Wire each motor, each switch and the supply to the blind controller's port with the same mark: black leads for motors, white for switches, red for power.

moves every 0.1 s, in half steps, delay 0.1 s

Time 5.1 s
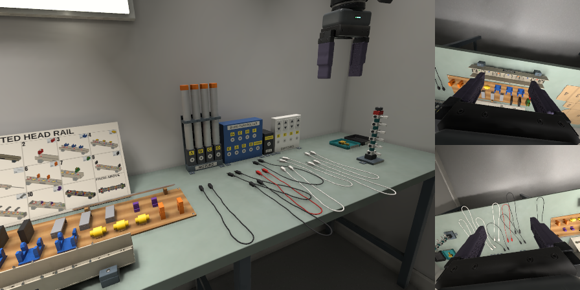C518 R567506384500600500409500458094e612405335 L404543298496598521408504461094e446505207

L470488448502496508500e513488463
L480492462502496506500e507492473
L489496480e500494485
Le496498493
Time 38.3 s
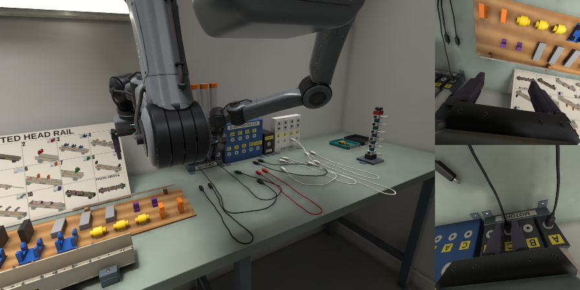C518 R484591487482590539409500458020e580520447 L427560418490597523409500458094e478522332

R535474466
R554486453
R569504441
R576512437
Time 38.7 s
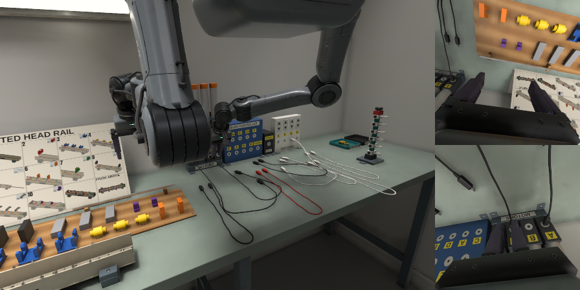C518 R493587479482590539409500458020e593519446 L427560418490597523409500458094e478522332

R578514436
R578514436500498500500
R578516436
R578516436e544462534
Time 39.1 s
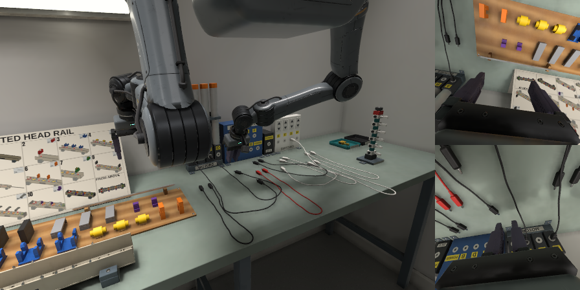C518 R510590464481590539410500457020e608512449 L427560418490597523409500458094e478522332

R578514436
R574512441
R568514443
R554512455
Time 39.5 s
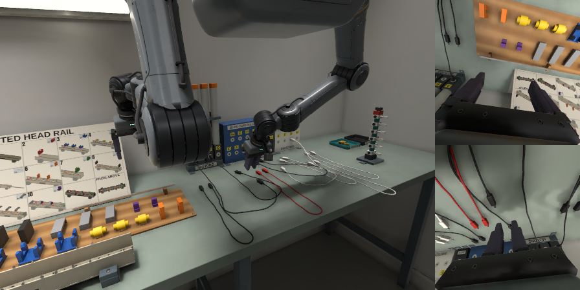C518 R527593451481590539410500457020e613506456 L427560418490597523409500458094e478522332

R539506469
R522504482
hold
hold
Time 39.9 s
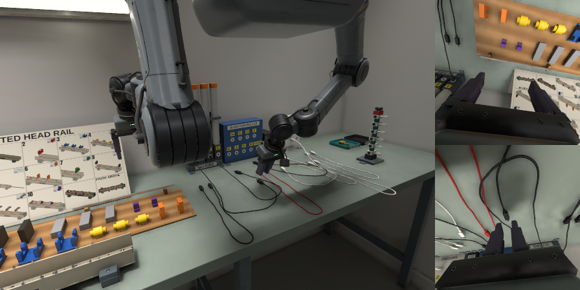C518 R535594444481590539410500457020e614505456 L427560418490597523409500458094e478522332

hold
hold
R499512504500496500500e501498504
R497524511500492500500
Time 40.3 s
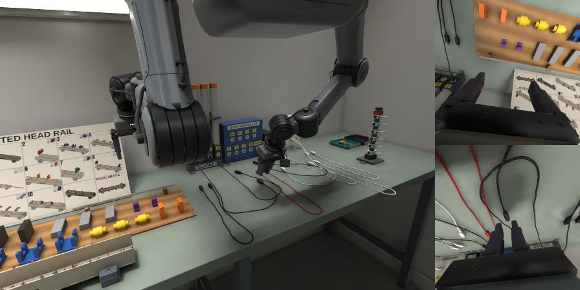C518 R534595444481590539410500457020e614505457 L427560418490597523409500458094e478522332

R494534516500490500500
R495542514500490500500
R496540507
R499530502
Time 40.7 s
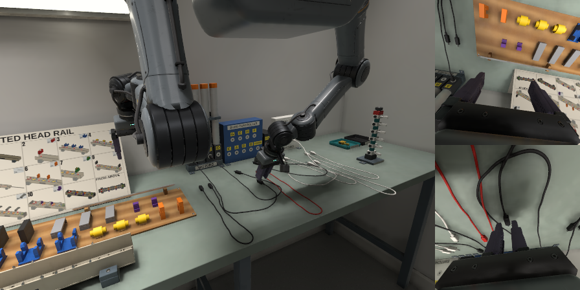C518 R533603448479590538413500451020e614506455 L427560418490597523409500458094e478522332

R501516502
hold
R500500500
hold
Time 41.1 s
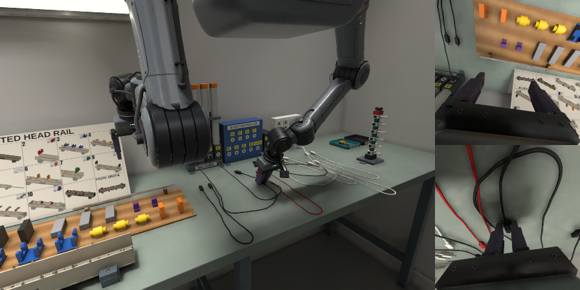C518 R533606448478590538413500451020e613507454 L427560418490597523409500458094e478522332

hold
hold
R500500500500500500480
hold
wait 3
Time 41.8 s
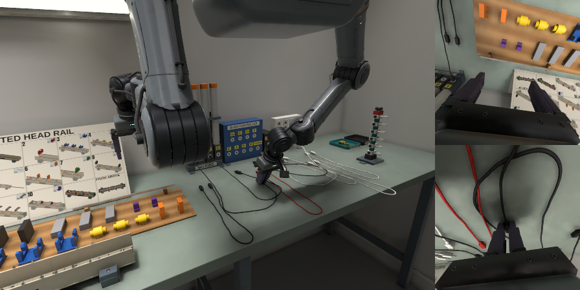C518 R533606448478590538413500451012e613507454 L427560418490597523409500458094e478522332

hold
R502492499
R501478498
R498470515
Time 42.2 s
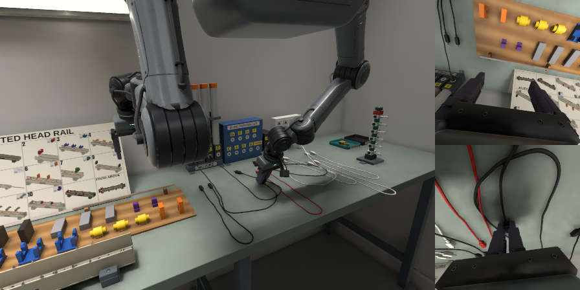C518 R533604447478590538413500451012e614506455 L427560418490597523409500458094e478522332

R489470544500502500500e512480515
R479474572500504500500e512482515
R474482590500504500500e509488510
R473486594500504500500e502494506
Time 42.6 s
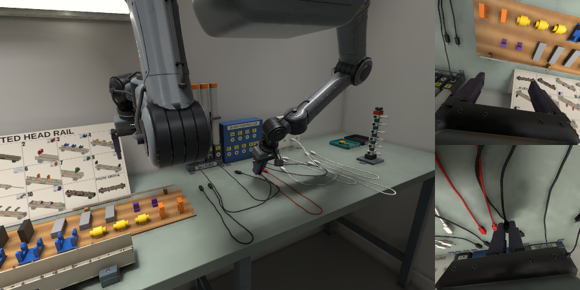C518 R529598462479590539412500453012e617503458 L427560418490597523409500458094e478522332

R472486598500504500500e493500506
R470486599500504500500e484504508
R470486597500504500500e476506510
R472486592500504500500e470506512
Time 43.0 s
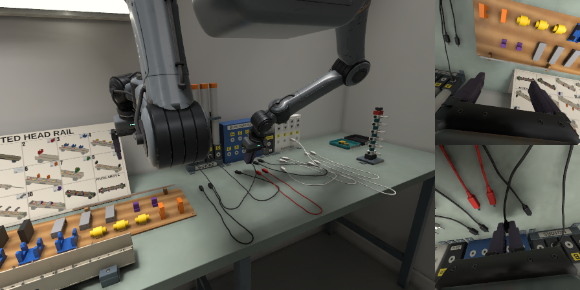C518 R523595483481590539410500456012e613503459 L427560418490597523409500458094e478522332

R475490585500504500500e469506514
R478498566500504500500e468506512
R484504543
R492506523
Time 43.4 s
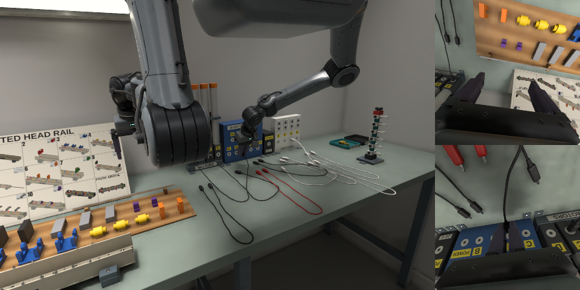C518 R518594498482590540409500458012e607504462 L426560418490597523409500458094e478522332

R496504509
hold
hold
R498498507
R493496514
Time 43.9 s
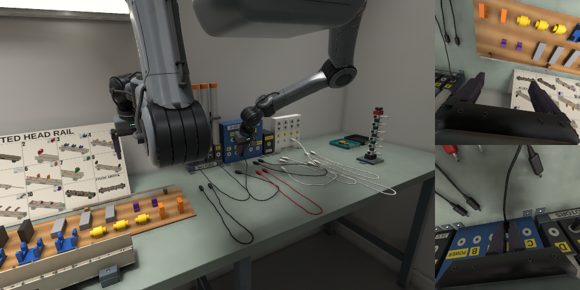C518 R518595500482590540409500458012e606505462 L427560418490597523409500458094e478522332

R489496521
R490498523
R487494528504500501500
R484492535507500502500
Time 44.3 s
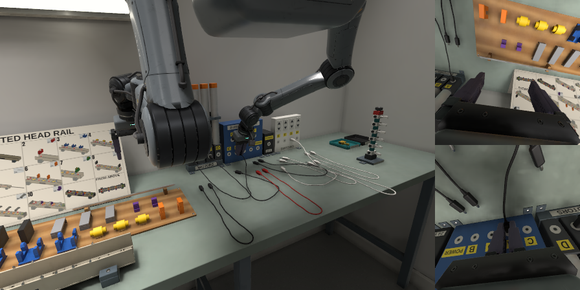C518 R517595502482590539409500458012e603505463 L427560417490597523409500458094e478522332

R484492533505502505500
hold
R488492526
hold
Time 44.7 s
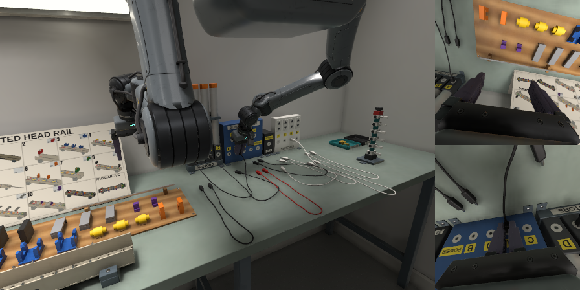C518 R516595503482590539409500458012e603505463 L427560417490597522409500458094e478522332

hold
R491494519
R495496512503500503500
R497498505501500502500
R501498498
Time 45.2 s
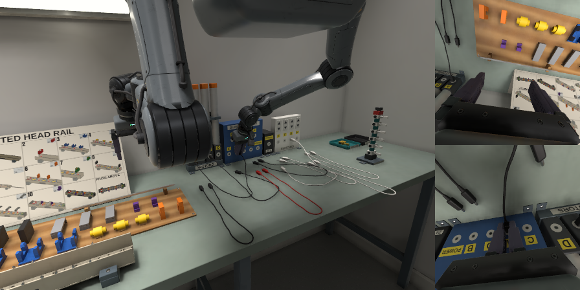C518 R516595503482590539409500458012e603505463 L427560418490597523409500458094e478522332

R501500496500500500500
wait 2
R501500496500500500510
R501500496500500500508
hold
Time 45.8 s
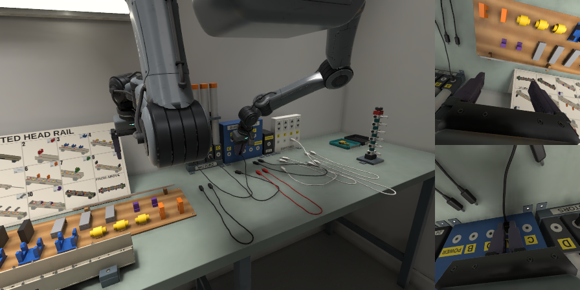C518 R516595503482590540409500458012e604505463 L426560418490597523409500458094e478522332

hold
R501498498
R503484495
R507474486500498500500e518490504
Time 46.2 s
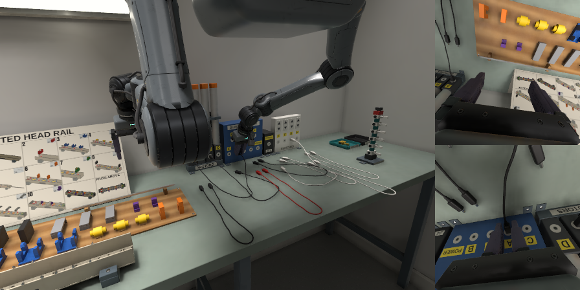C518 R516594503482590539409500458020e605505462 L427560418490597523409500458094e478522332

R506476459500490500500e523488502
R502484435500482500500e528490497
R498502414500474500500e525492493
R497514403500470500500e519494493
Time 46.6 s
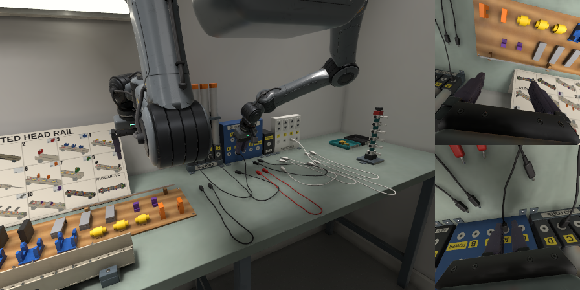C518 R517590492478590538414500449020e610503462 L427560418490597523409500458094e478522332

R496518406500470500500
R495518419500472500500
R497512441500480500500
R499508463500488500500
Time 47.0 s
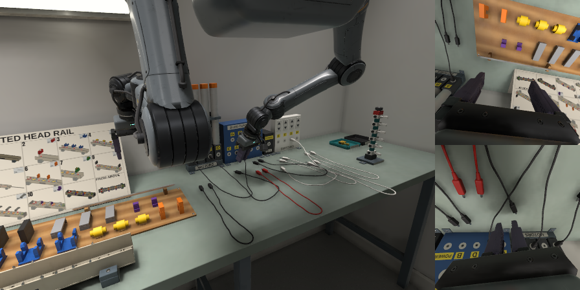C518 R516594473470590532427500432020e613503461 L427560418490597523409500458094e478522332

R499504482498494501500
hold
R500500500500500500500
hold
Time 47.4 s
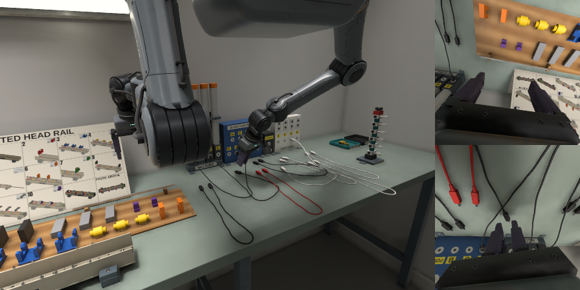C518 R516594469469590530430500429020e613503460 L427560418490597523409500458094e478522332

hold
R494504508500490500500
R489512513500482500500
R489530515500482500500
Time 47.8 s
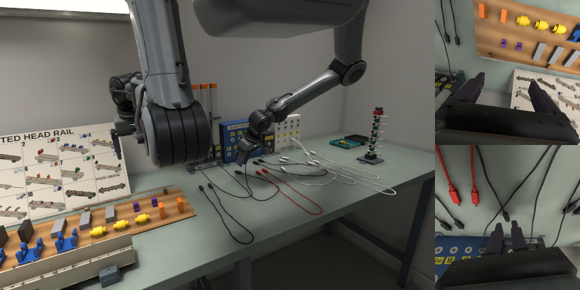C518 R515595470468590529433500425020e612502461 L427560418490597523409500458094e478522332

R490548511500486500500
R493546506500492500500e476510504
R497536503
R501520502
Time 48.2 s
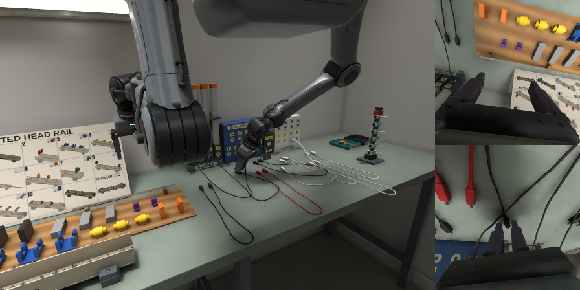C518 R513604472465590526440500420020e607505462 L427560418490597523409500458094e478522332

hold
hold
hold
R500500500500500500480
hold
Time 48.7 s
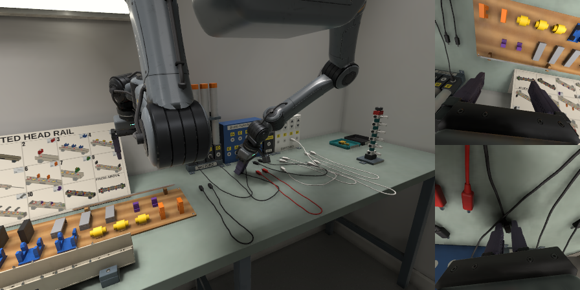C518 R513606472465590526440500420020e607505461 L427560418490597523409500458094e478522332

hold
hold
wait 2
R500498500
R502486499
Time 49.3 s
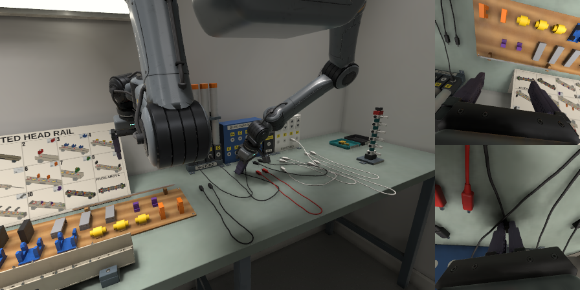C518 R513606472465590526440500420012e607505461 L427560418490597523409500458094e478522332

R505472503500504500500
R503464518500514500500
R498462532500524500500
R490466542500530500500
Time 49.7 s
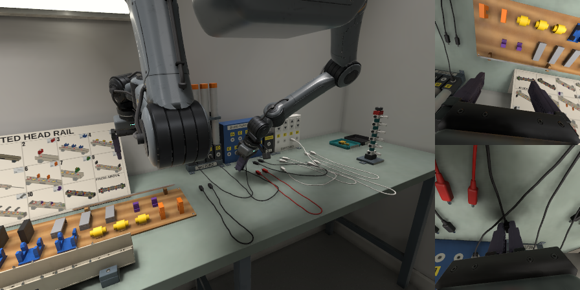C518 R514599475467590529434500425012e609503462 L427560418490597523409500458094e478522332

R489472546500532500500
R487474547500534500500
R489476546500534500500
R486486549500530500500e471512501
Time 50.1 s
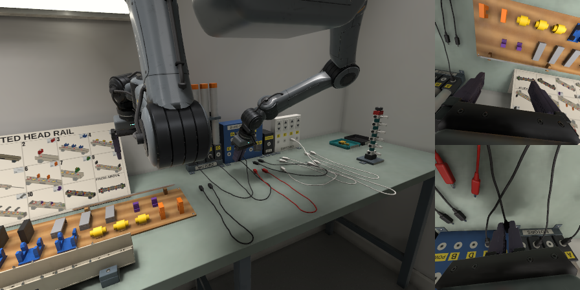C518 R512593485475590536418500443012e606506461 L427560418490597523409500458094e478522332

R487500551500526500500
R486510541502518499500
R490518523
R495514512
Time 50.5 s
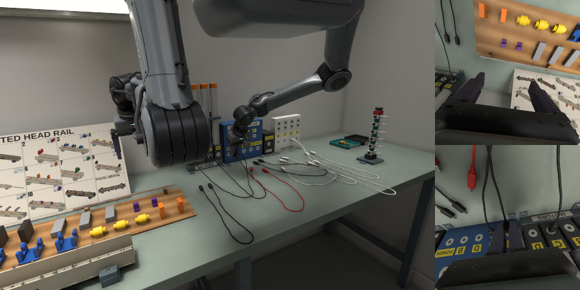C518 R509594494482590540409500458012e599508461 L427560418490597523409500458094e478522332

R499504504500500500500
R501500502
hold
hold
R498498507
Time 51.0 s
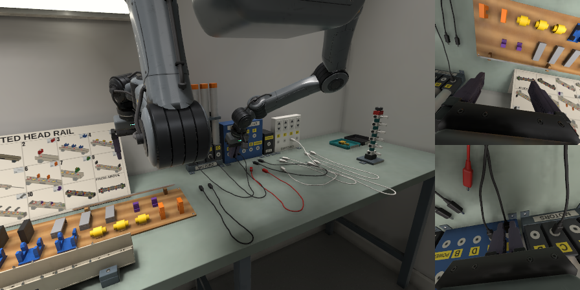C518 R508595495482590540409500458012e599508461 L427560418490597523409500458094e478522332

R494496516
R491496521
R490496523501500502500
R487494528505500503500
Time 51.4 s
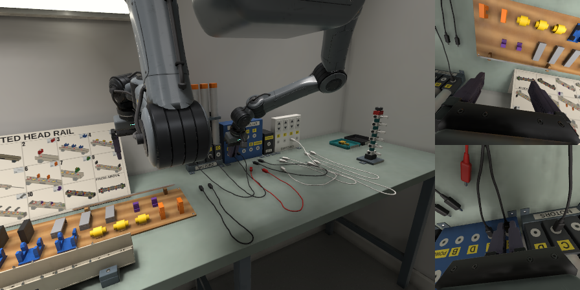C518 R507595498482590539409500458012e597509462 L427560418490597523409500458094e478522332

R486492533
R487492528505502503500
hold
hold
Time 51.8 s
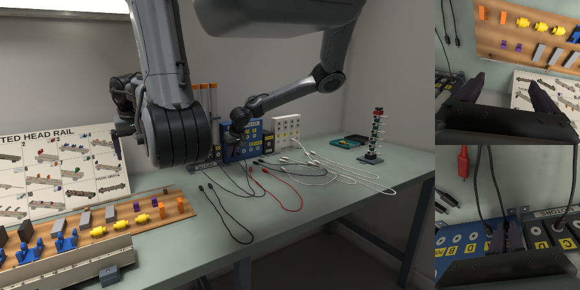C518 R507595499482590539409500458012e596509462 L427560417490597522409500458094e478522332

R491494521
R495496512502500501500
R499496504
R501498498501500502500
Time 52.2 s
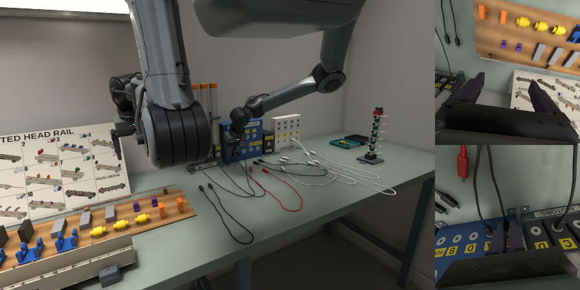C518 R507595499482590539409500458012e597509462 L427560417490597523409500458094e478522332

hold
R501500498500500500500
Re500496506
hold
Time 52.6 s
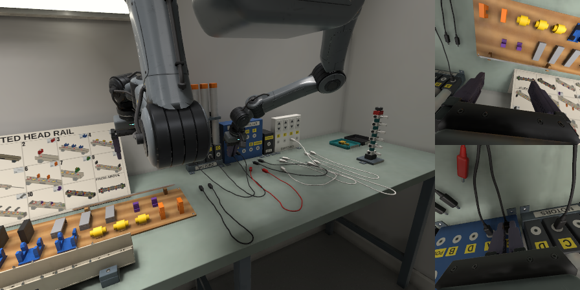C518 R507595499481590539409500458012e597508462 L426560418490597523409500458094e478522332

hold
R501500498500500500510
R501500498500500500508
hold
hold
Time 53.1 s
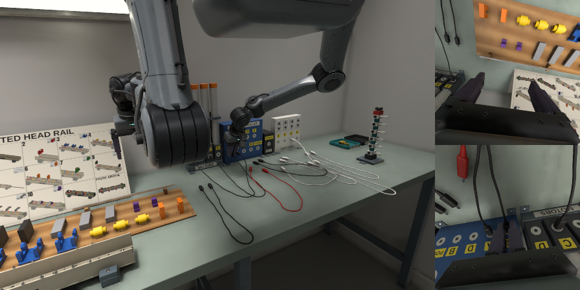C518 R507595499481590540409500458012e597508462 L427560418490597523409500458094e478522332

hold
hold
R499496498
R502486493
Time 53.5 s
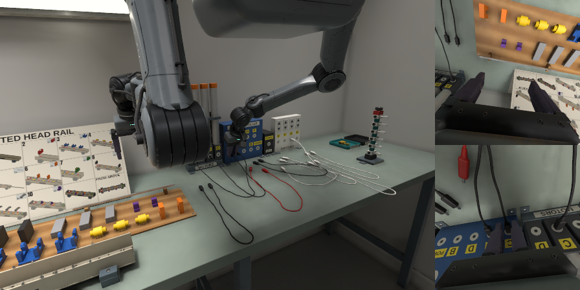C518 R507594499481590540409500458020e597508462 L427560418490597523409500458094e478522332

R510476489
R536476486500494500500
R562484486500486500500
R586500488499480498500
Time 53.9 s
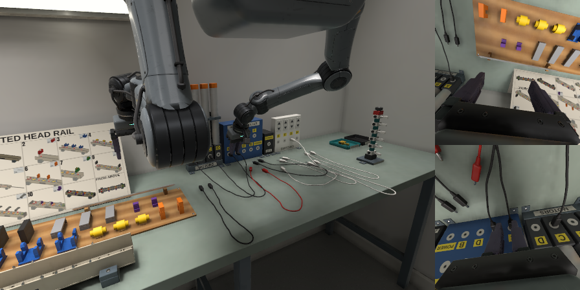C518 R514590496479590539412500453020e607505462 L426560418490597523409500458094e478522332

R597514491500476500500
R592518495500476500500
R581516495500478500500e560454499
R559514495498484501500
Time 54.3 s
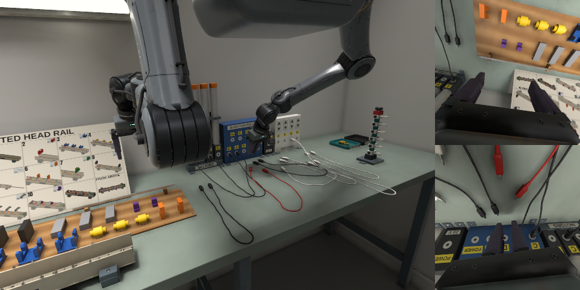C518 R534593494473590534421500438020e623495461 L427560418490597523409501458094e478522332

R537508499500490500500
R516504498
hold
R500500500
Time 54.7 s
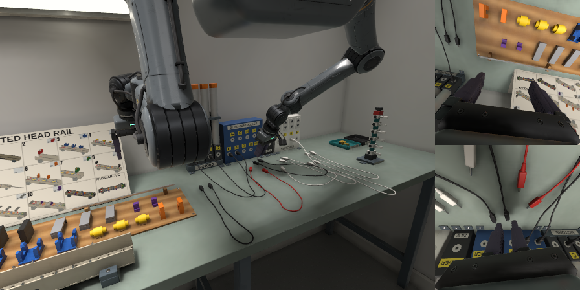C518 R539594493472590533424500435020e626492460 L427560418490597523409500458094e478522332

hold
R501502502
R497512505
R492524508
R490536511
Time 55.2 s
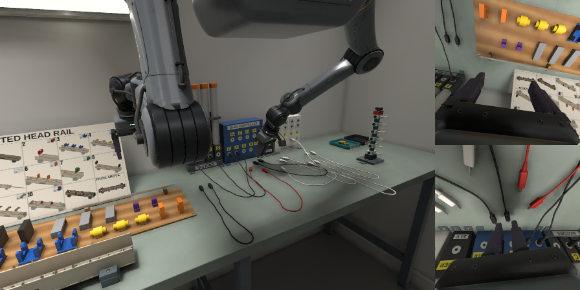C518 R538597495472590533424500435020e625494460 L427560418490597523409500458094e478522332

R490544511
R493540506
R499528502
R500514500
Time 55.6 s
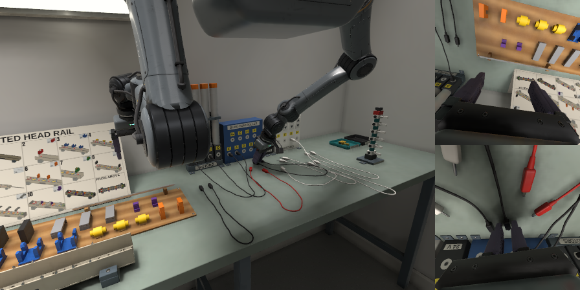C518 R537605496472590533424500435020e620498460 L426560418490597523409500458094e478522332

hold
R500500500
hold
R500500500500500500480
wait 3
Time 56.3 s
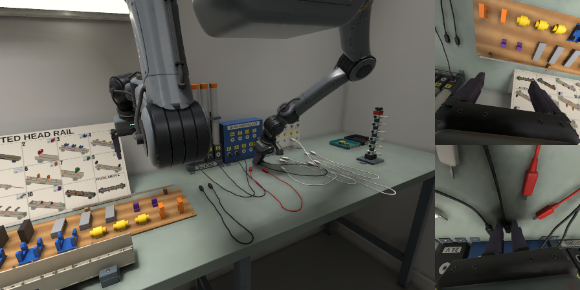C518 R537606496472590533424500435020e620499460 L427560418490597523409500458094e478522332

hold
hold
R500498500
R503486497
R507468494
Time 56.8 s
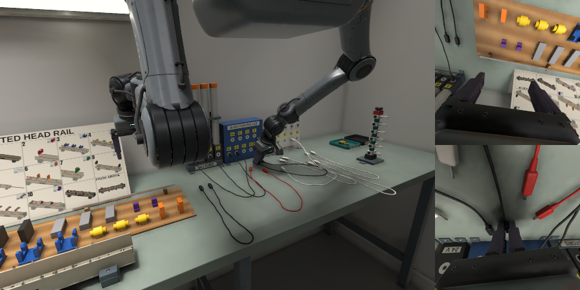C518 R537605496472590533424500435012e621498460 L427560418490597523409500458094e478522332

R510448489e529468507
R506434482e531464508
R479436476500504500500
R447448472498508501500
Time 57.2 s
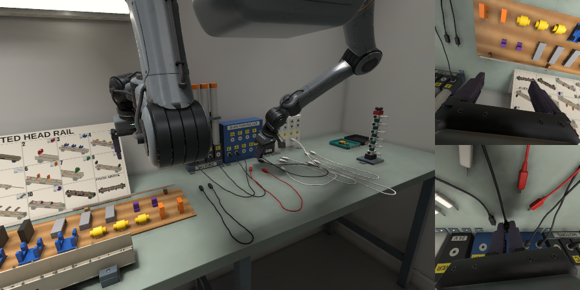C518 R538593493472590534424501435012e626492461 L427560418490597523409500458094e478522332

R416470470498510501500
R400490473500512500500
R396498474500514500500e416556501
R396498474500514500500
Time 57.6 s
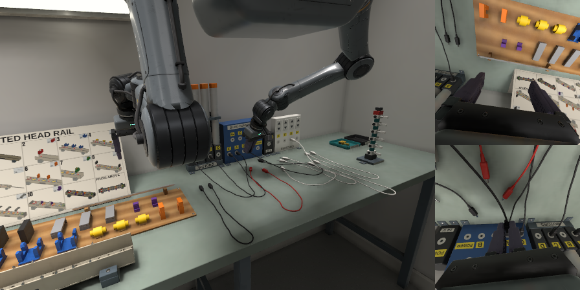C518 R519588487475590535418500442012e612502461 L427560418490597523409500458094e478522332

R394498476502512499500
R396498474500512500500
R396498474500514500500
R398500475500514500500e398526488
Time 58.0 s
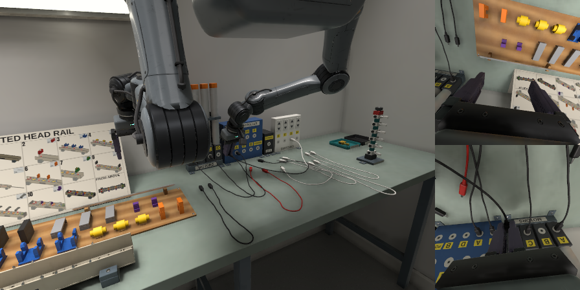C518 R496587481479590538413500451012e590513458 L427560418490597523409500458094e478522332

R407508483500510500500
R420516494500508500500
R449522503
R476522510501502502500
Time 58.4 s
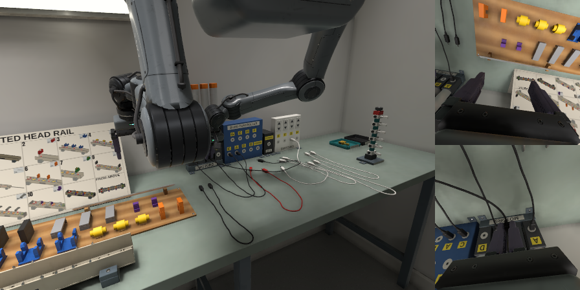C518 R477590478482590539409500458012e572515456 L426560418490597523409500458094e478522332

R495516512
hold
R500500500
hold
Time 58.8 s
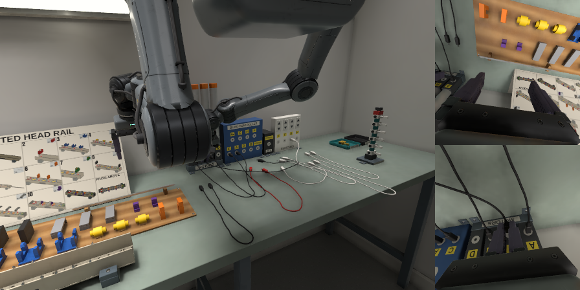C518 R475592480481590539409500458012e571515457 L427560418490597523409500458094e478522332

hold
R498498507
R493498514
R491496521
R490496523502500499500
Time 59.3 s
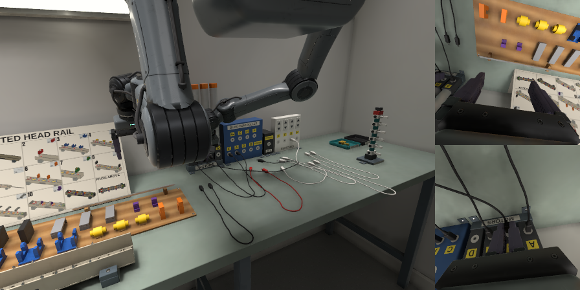C518 R474592482481590539409500458012e569514457 L427560418490597523409500458094e478522332

R487494530504500501500
R482492536507502504500
R484492535
hold
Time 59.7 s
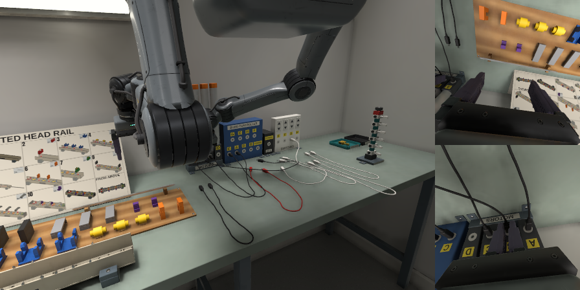C518 R473592484482590540409500458012e568514457 L427560417490597522409500458094e478522332

hold
hold
R491494521503500503500
R495494512
R497496505502500501500
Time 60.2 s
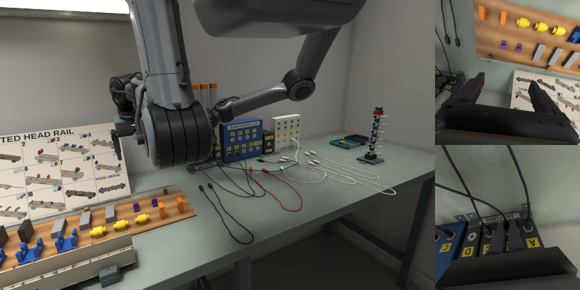C518 R473592484482590539409500458012e568514457 L427560417490597522409500458094e478522332

R501498498500500500500
hold
hold
R501498498
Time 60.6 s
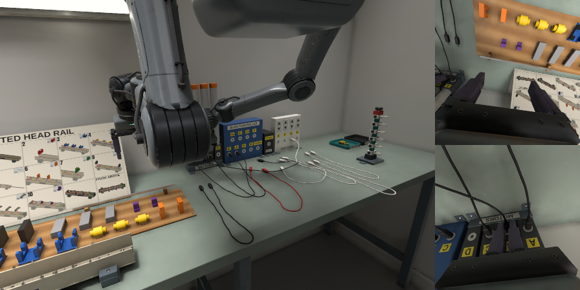C518 R473592484482590539409500458012e569514457 L426560418490597523409500458094e478522332

hold
R501498496500500500510
R501498496500500500508
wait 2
R501500498
